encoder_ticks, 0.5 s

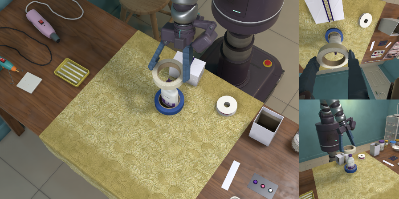R joints -1 10 11 32 -11 1 -16, 541 61 208, 32 24 -91, -25 95 16, 109. Torso joints 268. Camera 1160 486 1448, -34 -33 -88, -61 79 -6
2040,2167,2176,2409,1923,2063,1862,109,268

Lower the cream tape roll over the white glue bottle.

2027,2192,2182,2405,1910,2043,1860,85,268
